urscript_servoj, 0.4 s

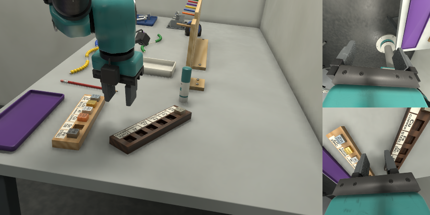R joints -22 60 74 -30 46 31, 769 11 73, 20 3 -98, 19 -98 1, 40. L joints 3 31 90 -23 60 8, 644 391 202, 0 0 -100, 0 -100 0, 94. Camera 218 -356 384, 80 39 -45, 47 -88 8
servoj([-0.3896, 1.0524, 1.2975, -0.5311, 0.7957, 0.5439]) # right
rq_move(146) # right
servoj([0.0578, 0.5381, 1.5669, -0.4045, 1.0527, 0.1470]) # left
rq_move(0) # left

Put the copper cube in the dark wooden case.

servoj([-0.4662, 1.0454, 1.3875, -0.4575, 0.7771, 0.3959]) # right
